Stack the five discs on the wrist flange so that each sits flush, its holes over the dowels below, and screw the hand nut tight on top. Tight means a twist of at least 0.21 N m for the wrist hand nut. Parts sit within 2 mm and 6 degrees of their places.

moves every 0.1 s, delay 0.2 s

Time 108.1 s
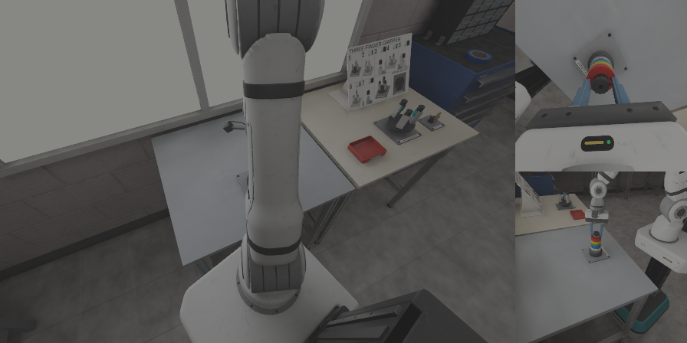C553 R501657374500600500481500598039e507524319

R500500500501441500500
R499500500500441500500
R500500500500442500478
R500500500500459500500
R500500499500481500500
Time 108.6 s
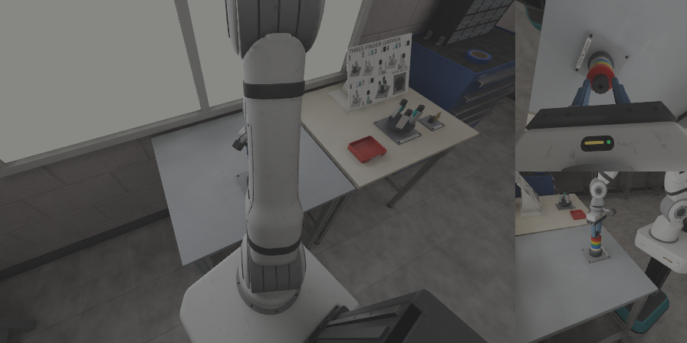C553 R501657374500600500406500534039e506524319

R500500500
R499500500500502500500
R499500501500519500500
R499500501500541500500
R499500501500556500500
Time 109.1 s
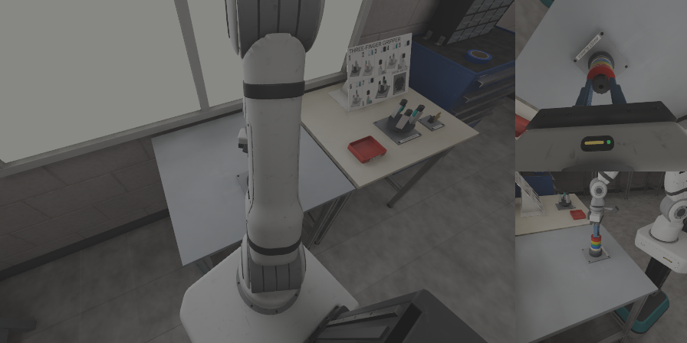C553 R501657374500600500403500526030e506524319

R500500501500560500500
R500500501500560500500
R500500501500560500500
R500500501500561500500
R500500501500561500500
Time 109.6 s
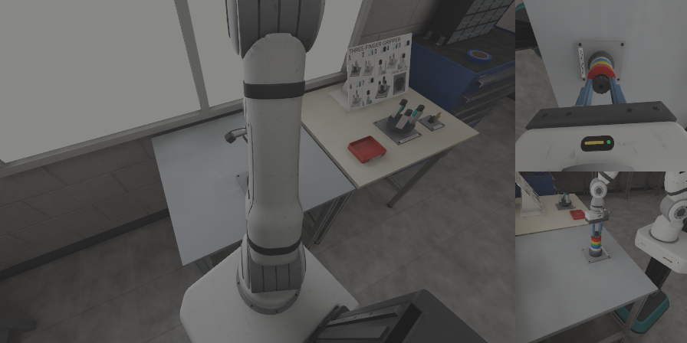C553 R501657374499600500468500595030e507524319

R500500501500560500500
R500500501500560500500
R500500501499560500500
R500500501499560500500
R500500501499560500500
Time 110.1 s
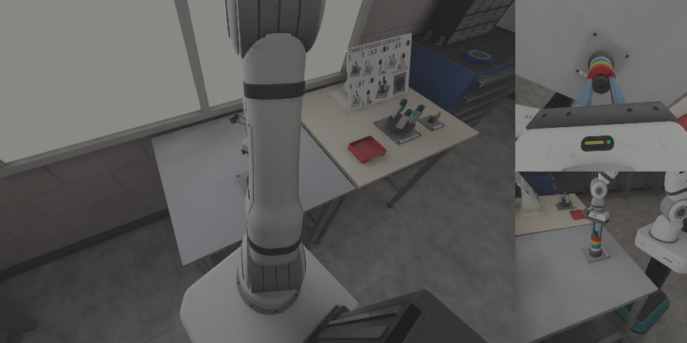C553 R501657374499600501557500582030e507524319

R500500500499561500500
R500500500499561500500
R500500500499560500500
R500500500499559500500
R500500500499559500500
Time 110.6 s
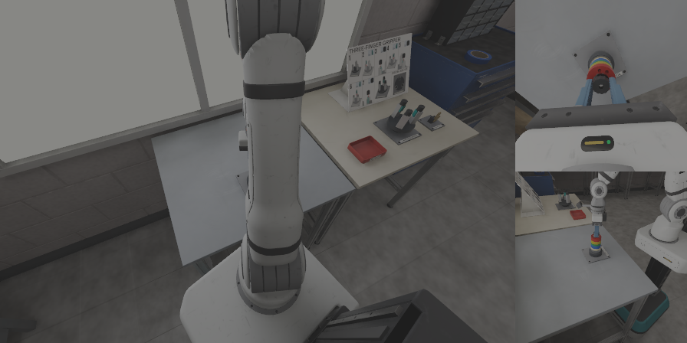C553 R501657374500600501598500482030e506524319

R500500500500560500500
R500500500500560500500
R500500500500560500500
R500500500500559500500
R500500500500559500500
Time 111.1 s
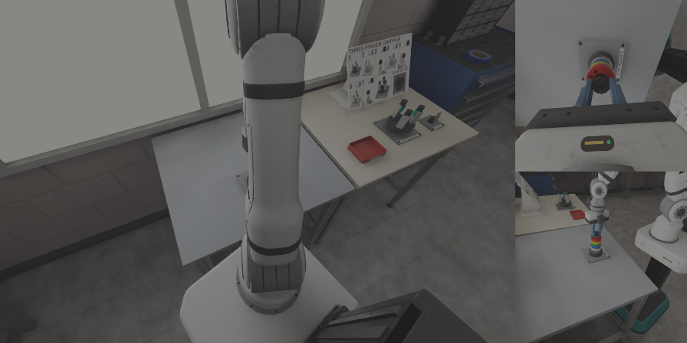C553 R501657374500600500545500410030e506524319

R500500500500559500500
R500500500500560500500
R499500500500560500500
R499500500500559500500
R499500500500558500500
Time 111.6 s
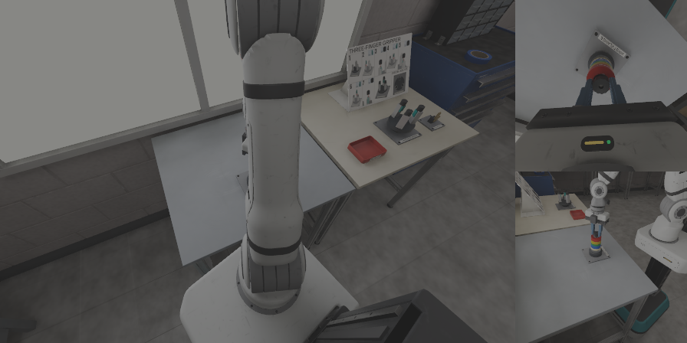C553 R501657374500600500438500422030e506524319

R499500500500541500500
R499500500500519501500
hold
hold
R499500500500500500510
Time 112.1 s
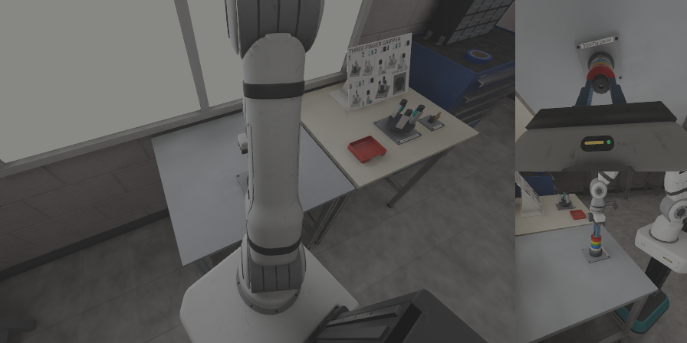C553 R501657374500600500405500468030e506524319

R499500500500500500509
hold
hold
R500500500500498501500
R501499500500481501500
R501499500500459500500
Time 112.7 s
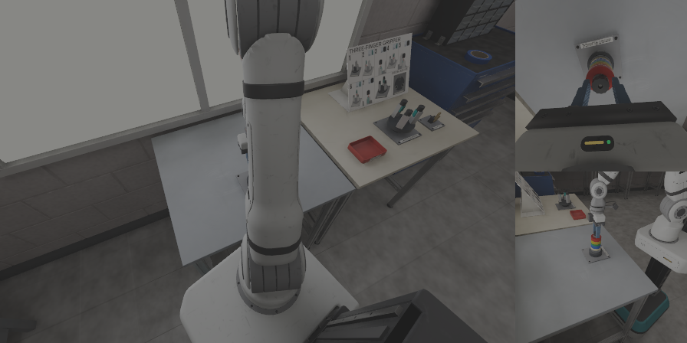C553 R501657374500600500405500467039e506524319

R500500500500445500500
R500500500500441500500
R500500500500441500500
R501500500501441500500
R500500500500441500500
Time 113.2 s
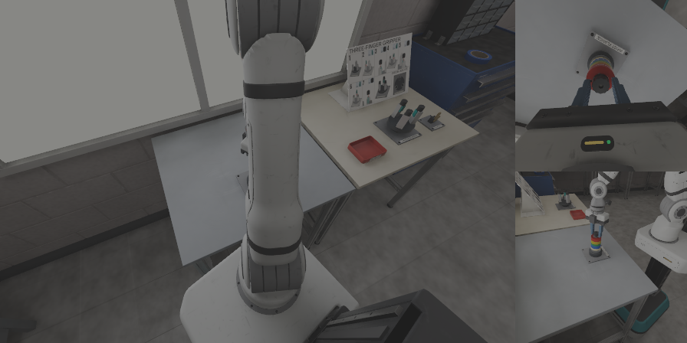C553 R501657374500600500464500407039e506524319

R500500500500441500500
R500500500500441500500
R500500500500441501500
R500499500500441500500
R500500500500440500500
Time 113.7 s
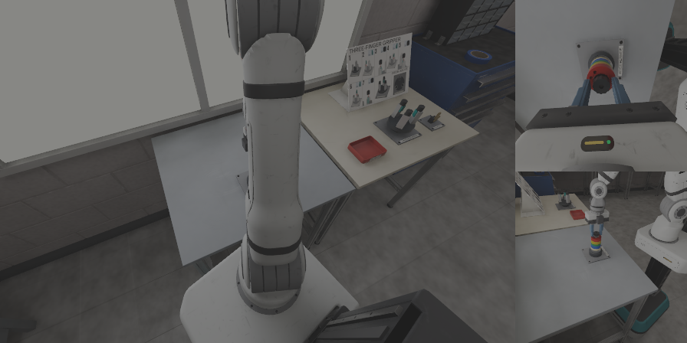C553 R501657374499600500561501420039e507524319

R500500500500440500500
R501500500500441500500
R501499500500441500500
R500500500500441500500
R499500500500441500500
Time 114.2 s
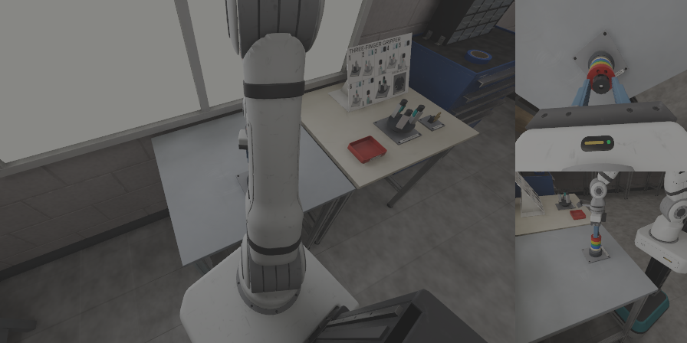C553 R501657374500600500599500511039e507524319

R500500501500441500500
R500499500500441500500
R500500500500441500500
R500500500500440501500
R500500500500440501500
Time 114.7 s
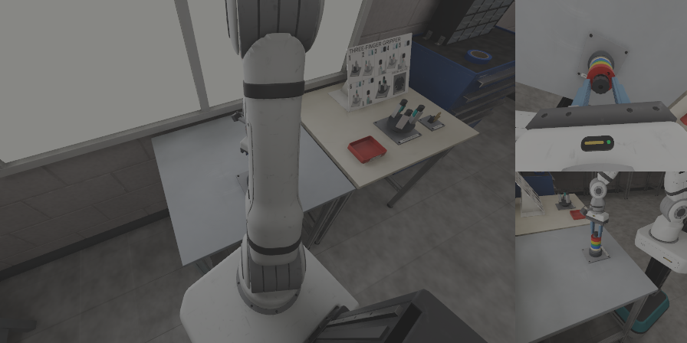C553 R501657374500600500542500591039e506525319

R500500500501441500500
R500500500501441500500
R500500500500441500500
R500500500500441500500
R500500500500441500500
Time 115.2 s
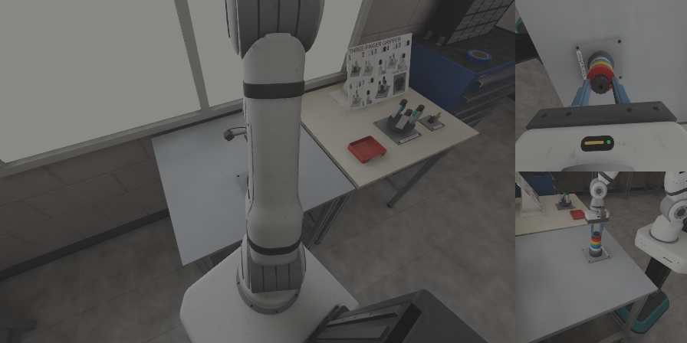C553 R501657375500600500452500588039e507524319

R500499499500442500478
R500499500500459500500
R500500500500481501500
hold
R499500500500501500500
